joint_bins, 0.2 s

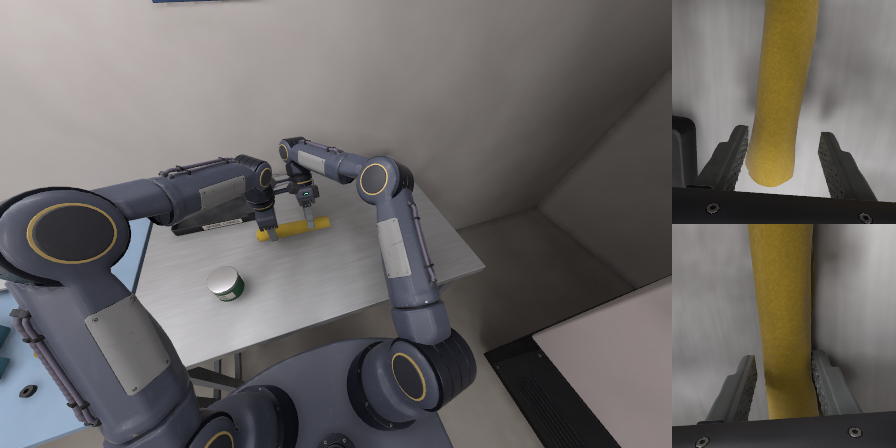R joints -7 62 20 50 -24 105 -62, 520 -79 27, -49 -1 -87, 87 1 -49, 44. L joints -21 40 6 84 -27 63 -50, 511 38 44, 8 0 -100, -100 -1 -8, 56. Torso joints 429. Base. Camera 47 -23 579, 61 -19 -77, -29 -96 0

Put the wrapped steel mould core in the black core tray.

130 115 128 141 124 115 127 130 125 131 127 126 125 124 132 124 128 128 128 128
